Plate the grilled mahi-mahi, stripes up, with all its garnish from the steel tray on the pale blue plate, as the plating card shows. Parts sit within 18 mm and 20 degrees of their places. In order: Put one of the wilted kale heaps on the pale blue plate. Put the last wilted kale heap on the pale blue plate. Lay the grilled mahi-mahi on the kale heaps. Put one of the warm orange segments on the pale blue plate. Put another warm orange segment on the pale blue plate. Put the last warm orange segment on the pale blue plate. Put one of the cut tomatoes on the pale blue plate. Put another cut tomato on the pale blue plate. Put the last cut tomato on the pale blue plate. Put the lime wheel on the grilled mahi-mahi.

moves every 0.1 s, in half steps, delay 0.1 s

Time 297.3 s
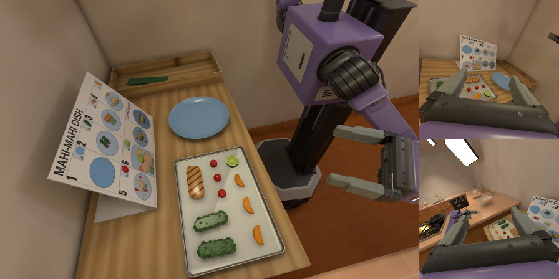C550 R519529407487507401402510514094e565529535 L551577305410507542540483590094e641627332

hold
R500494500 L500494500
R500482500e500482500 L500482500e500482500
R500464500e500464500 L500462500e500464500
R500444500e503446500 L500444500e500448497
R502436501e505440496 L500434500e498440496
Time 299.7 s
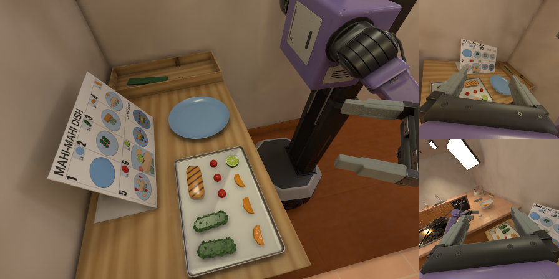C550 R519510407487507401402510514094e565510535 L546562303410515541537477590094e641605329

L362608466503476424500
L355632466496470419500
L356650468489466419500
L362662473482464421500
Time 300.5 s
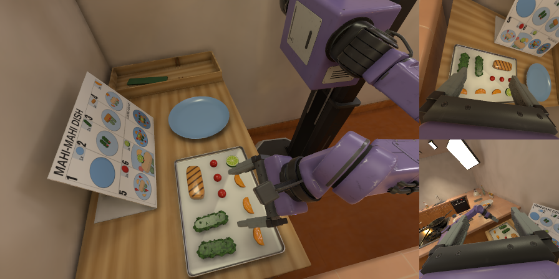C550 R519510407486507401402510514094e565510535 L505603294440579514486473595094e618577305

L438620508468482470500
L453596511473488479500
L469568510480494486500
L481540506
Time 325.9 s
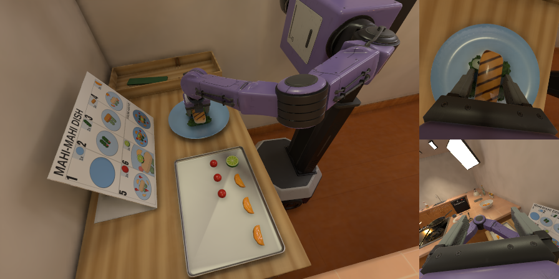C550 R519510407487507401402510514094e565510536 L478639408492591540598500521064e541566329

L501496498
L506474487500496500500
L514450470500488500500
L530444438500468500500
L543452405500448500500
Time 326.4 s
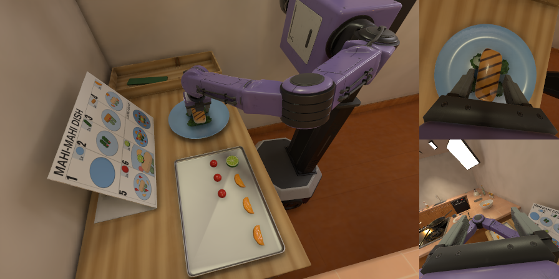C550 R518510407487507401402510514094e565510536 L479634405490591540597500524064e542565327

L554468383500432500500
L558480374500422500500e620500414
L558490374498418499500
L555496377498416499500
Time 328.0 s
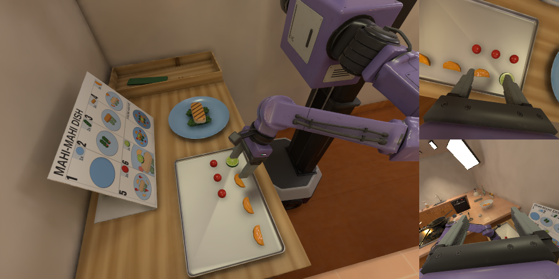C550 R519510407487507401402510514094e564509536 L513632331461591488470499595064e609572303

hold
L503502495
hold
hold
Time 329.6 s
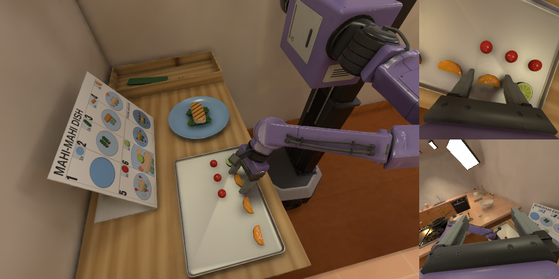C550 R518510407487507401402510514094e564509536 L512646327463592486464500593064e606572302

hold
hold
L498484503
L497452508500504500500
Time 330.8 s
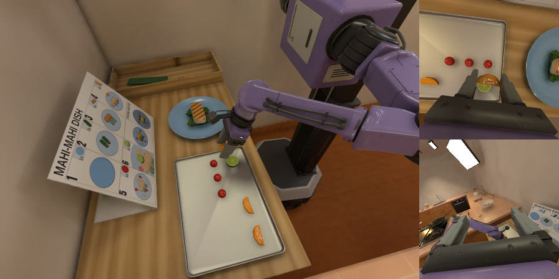C550 R518510407487507401402510514094e565510536 L499628350461592497492500600049e590566302

L435498633502550501500
L433500632502550501500
L434500630502550501500
L434500630502550501500
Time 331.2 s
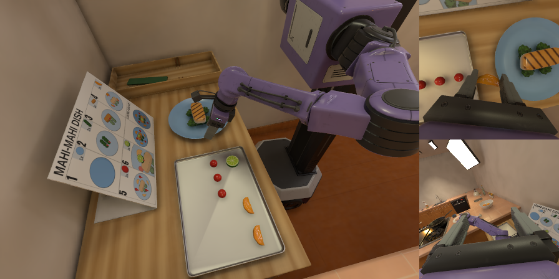C550 R519510407487507401402510514094e565510536 L489628371461592507519501598049e571562307

L436500631502550501500
L435500633502550501500
L435500633502550501500
L434502634502548501500e406512590
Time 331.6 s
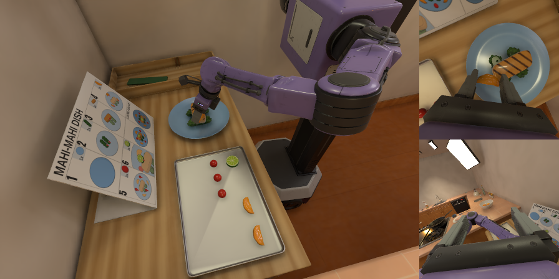C550 R519510407487507401402510514094e565510536 L479628391465592517545500589049e553559318

L434506634502546501500
L435510633502544501500
L440520622502538501500
L449530603502532501500
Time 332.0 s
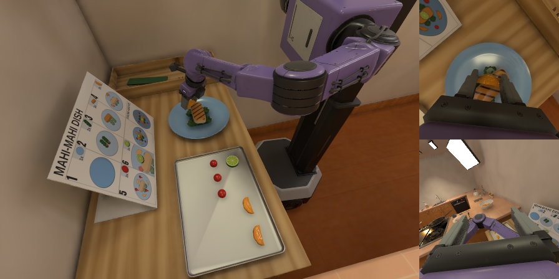C550 R518510407487507401402510514094e565509536 L469628412471592525565500576049e539561332

L461532575502522501500
L476524544
hold
L497506505500502503500
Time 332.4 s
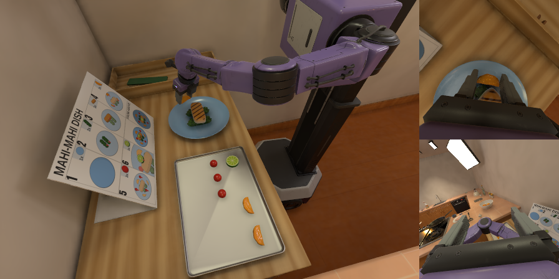C550 R518510407487507401402510514094e565509536 L463633424474592529574500567049e531564345

hold
L500500500
hold
L498514499
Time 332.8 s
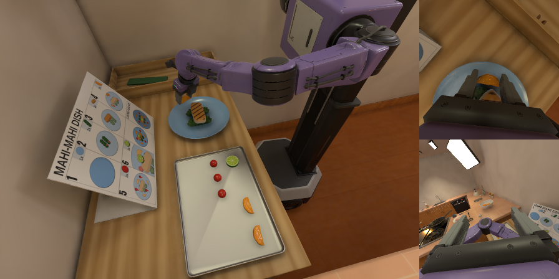C550 R519510407487507401402510514094e564509536 L463633424473592529574501567049e531565346

L498542499
L501562498501500498500
L501566498
L500550500
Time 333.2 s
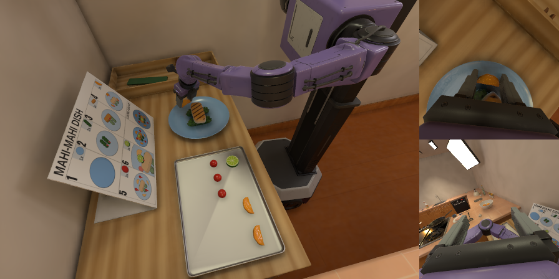C550 R519510407487507401402510514094e564509536 L463639424474592529574500567049e531567346

L500530500
hold
hold
hold
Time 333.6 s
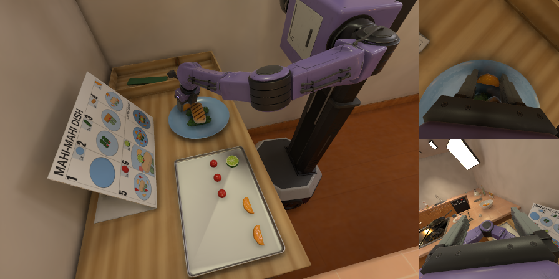C550 R519510407487507401402510514094e564509536 L463644424474592530574500567049e530571347

hold
L500500500500500500510
hold
hold
hold
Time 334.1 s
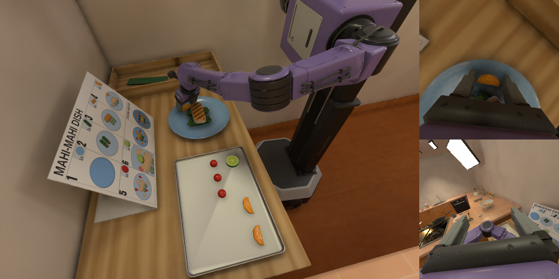C550 R519510407487507401402510514094e564509536 L463644424474592530574500567059e530571347

L501482498
L502448497
L512420476500496500500
L528410444500486500500
L546426408500478500500
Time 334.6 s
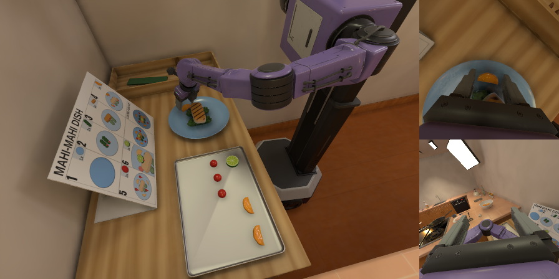C550 R518510407487507401402510514094e564509536 L463639423473592529574500567059e531568345

L557446381500472500500
L565468367500468500500
L568482359500464500500
L569494358500462497500
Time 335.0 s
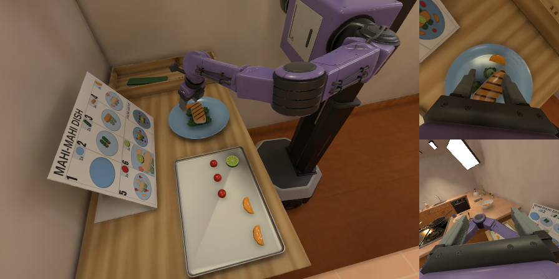C550 R519510407487507401402510514094e564510536 L470628407469592526565500576059e540561330

L569498358500460497500
L572500357500460497500
L572500357498458499500
L572502357498458499500
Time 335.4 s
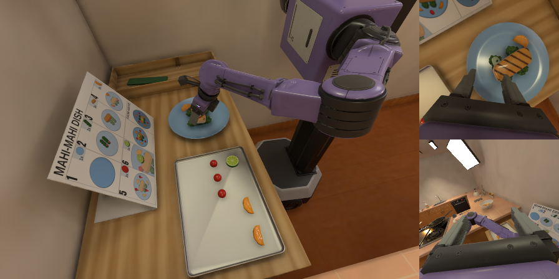C550 R519510407487507401402510514094e564510536 L481627385465592519547500588059e557560315

L572502357498456499500
L569502358501456498500
L570502356501456498500
L570502356500458497500
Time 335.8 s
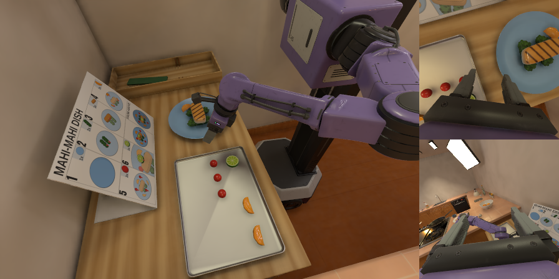C550 R519510407487507401402510514094e564510536 L492627362461592510526500597059e578562305

L572502357498458499500
L572504357498460499500
L572506357498460499500
L573508356498462499500e618532517
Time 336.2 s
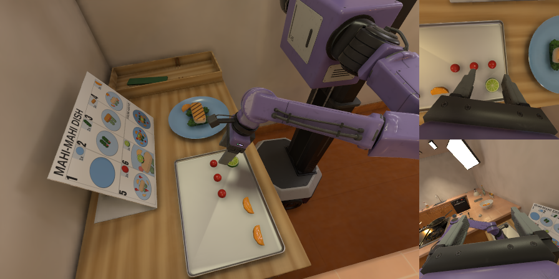C550 R519510407487507401402510514094e564509536 L503627340460592502504500600059e600569302

L573514356500464497500e609528523
L569524365498468499500
L558536384498472499500
L543538415498480499500
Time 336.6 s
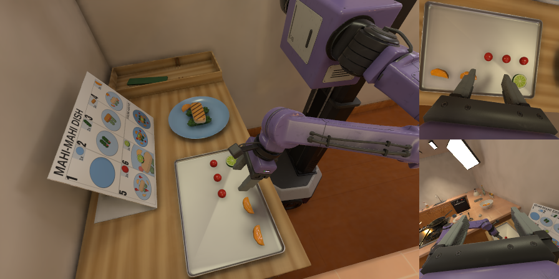C550 R519510407487507401402510514094e565510536 L514629318460592494484500599059e618574305

L526528450
hold
hold
hold
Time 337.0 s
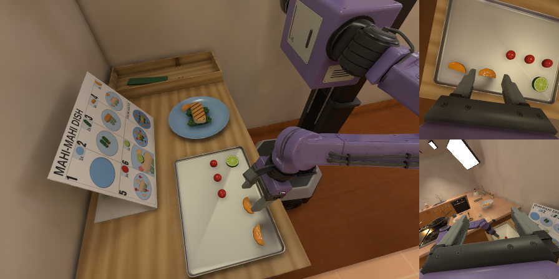C550 R519510407487507401402510514094e565510535 L519634307461592491476500597059e624576307

hold
L490530497500500500505
L479556495
L479570495
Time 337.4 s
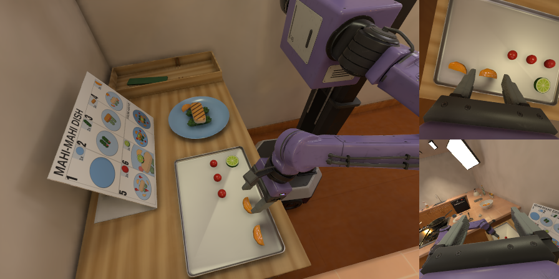C550 R519510407487507401402510514094e565510535 L519636307462592490476500597059e624576307

L485564497
L494544498
L500524500500500500500
hold
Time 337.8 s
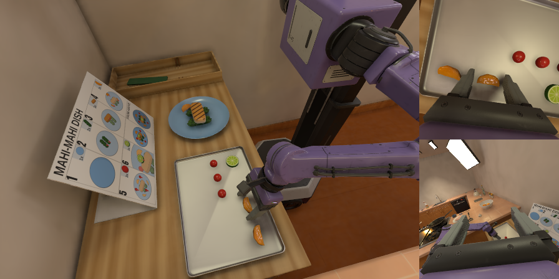C550 R518510407487507401402510514094e565510535 L516645306462592490476500597064e619576305

hold
hold
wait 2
L500500500500500500483
hold
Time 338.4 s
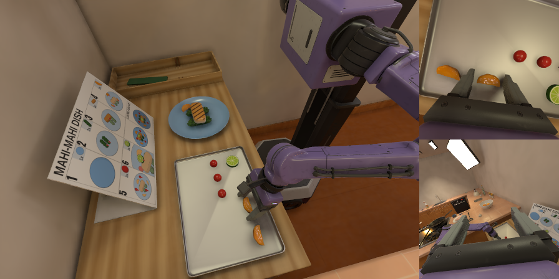C550 R519510407487507401402510514094e565510535 L516646306462592490476500597064e619576305

hold
hold
L499496502500500500497
L497470505500498500500
L492438511500494500500
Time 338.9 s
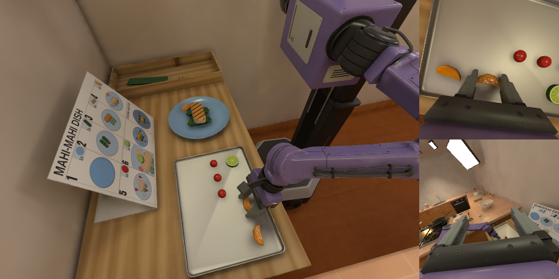C550 R519510407487507401402510514094e565510535 L516646306462592490476500597049e619576305

L478416534500486500500
L465412559500476500500
L450428584500468500500
L441446600500462500500
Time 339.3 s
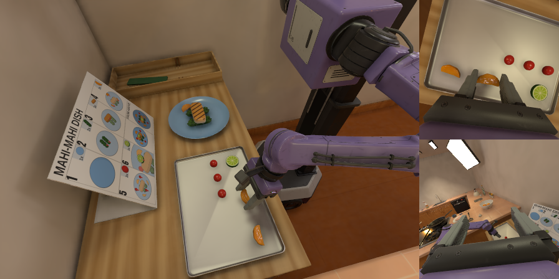C550 R519510407487507401402510514094e565510535 L514635310462592488470500595049e617575305

L434464610500460500500
L432478613498456499500
L432488616498456499500
L431494618500454500500
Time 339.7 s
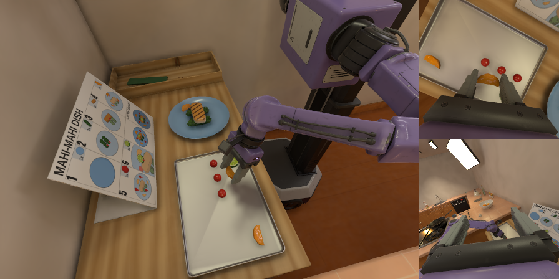C550 R519510407487507401402510514094e565510535 L504628327466592481450500587049e598569302

L433498619499452502500
L433500622499452502500e331464561
L433500622499452502500
L433500622502454501500
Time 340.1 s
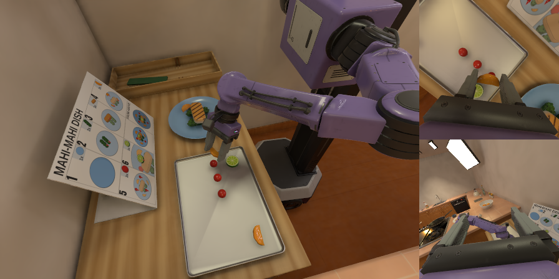C550 R519510407487507401402510514094e565510535 L493627345472592472430501571049e571561307

L432502623502456501500
L433502622502458501500
L433508622500458500500
L434512620499462502500
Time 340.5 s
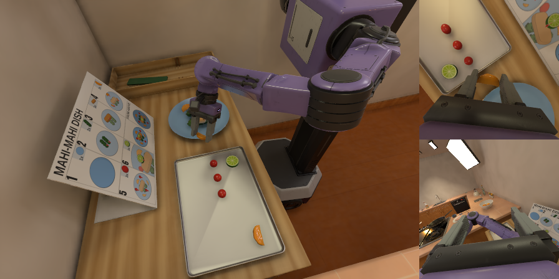C550 R519510407487507401402510514094e565509536 L482628364480592466414500552049e548558322

L445526605500468500500
L454534585500476503500
L472530554
hold
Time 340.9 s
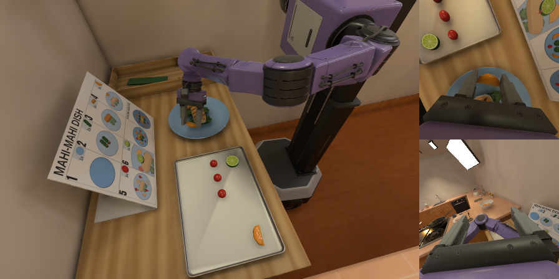C550 R518510407487507401402510514094e565509536 L473631381487592463406501534049e534561340

L494506508502498501500
hold
hold
hold
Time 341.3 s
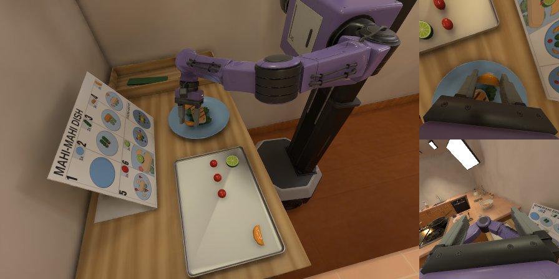C550 R519510407487507401402510514094e565509536 L471633384488592463405500531049e532563344

L498530499
L500556497
L501570498
L501562498
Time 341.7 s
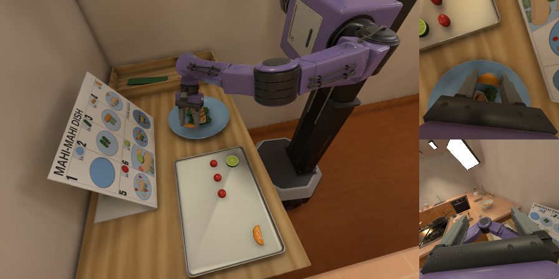C550 R519510407487507401402510514094e565509536 L471638384488592463405500531049e532565344

L500540500
hold
hold
hold
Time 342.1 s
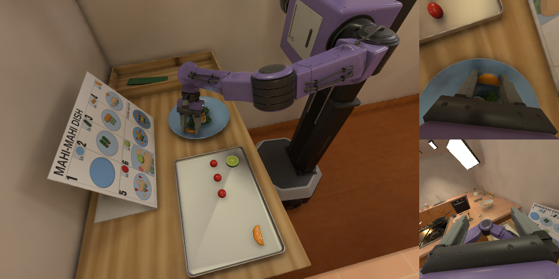C550 R518510407487507401402510514094e565509536 L471644384488592463405500531049e531569345

L501502498
hold
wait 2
L500500500498500499510
hold
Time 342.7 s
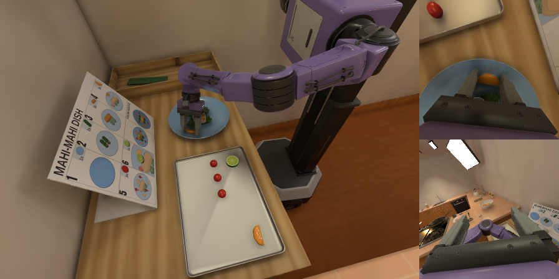C550 R519510407487507401402510514094e564509536 L471645384488592463405500531049e531569345

hold
hold
L502482497
L506450492502504501500
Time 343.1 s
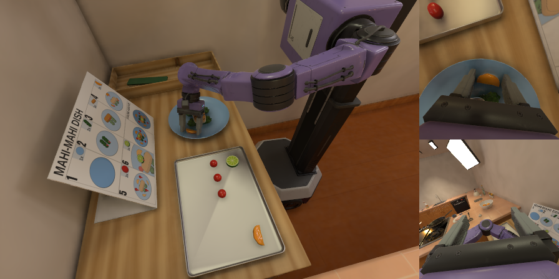C550 R519510407487507401402510514094e564509536 L471645384488592462405501531059e531569345

L515422472503510500500
L532412442506520499500
L548424412505528496500
L562444389508534496500
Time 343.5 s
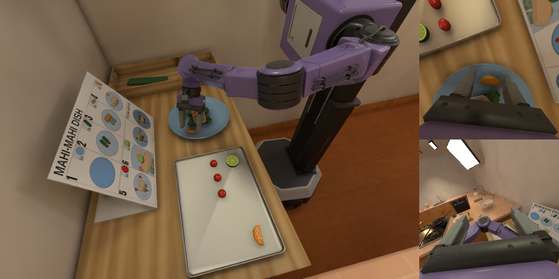C550 R518510407487507401402510514094e564510536 L473635381486592464407500536059e534563339

L567464378508538496500
L570480373509542494500
L572490372507544493500
L574496371509546491500
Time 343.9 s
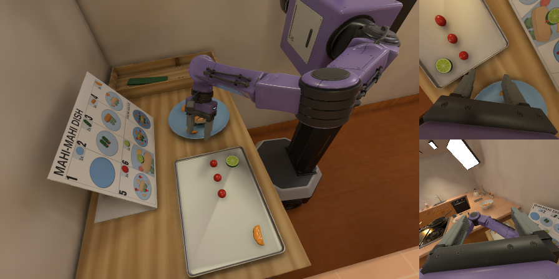C550 R519510407487507401402510514094e564510536 L482628362481594471415499553059e550559320

L574500371509546491500
L574502371509548491500
L574502371507548490500
L574502371506548492500
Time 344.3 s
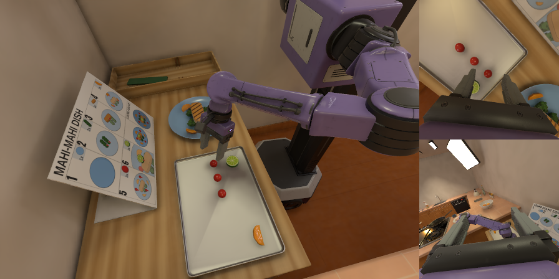C550 R519510407487507401402510514094e564510536 L494628342479596481432500573059e574561306

L576502372506548492500
L574502371506546492500
L574502371504546491500
L576504370503544490500
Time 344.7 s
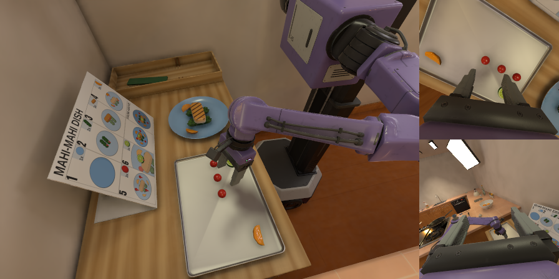C550 R519510407487507401402510514094e564510536 L505628321479597489453500588059e596568302

L576508370503542490500
L576512370503540490500e571516511
L569524379501536491500
L559536397500530493500
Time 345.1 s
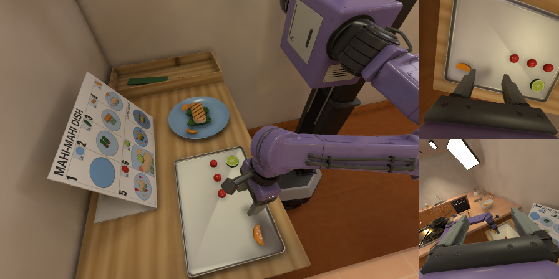C550 R519510407487507401402510514094e564510536 L517629301483598495475500597059e611573303

L543538425501522496500
L526528457
L511514481
hold
